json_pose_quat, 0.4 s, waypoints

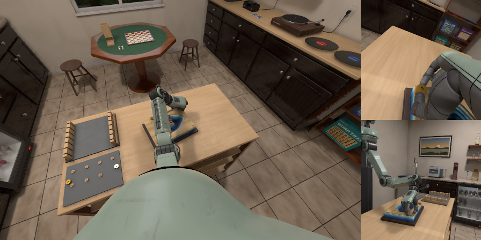R 751 -96 60, 25 -4 -97, 2 -100 4, 9, tips 23 36 128, 24 74 130, 8 54 76, -14 52 67. Base. Camera 103 -11 796, 59 -9 -80, -15 -99 0
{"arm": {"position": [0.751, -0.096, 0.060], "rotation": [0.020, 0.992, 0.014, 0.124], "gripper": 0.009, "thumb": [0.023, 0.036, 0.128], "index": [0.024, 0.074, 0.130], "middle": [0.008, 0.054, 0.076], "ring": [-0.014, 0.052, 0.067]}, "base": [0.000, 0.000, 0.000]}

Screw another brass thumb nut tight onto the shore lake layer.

{"arm": {"rotation": [0.047, 0.973, -0.196, 0.111], "gripper": 0.000, "thumb": [0.022, 0.043, 0.126], "index": [0.025, 0.067, 0.127], "ring": [-0.013, 0.052, 0.068]}}
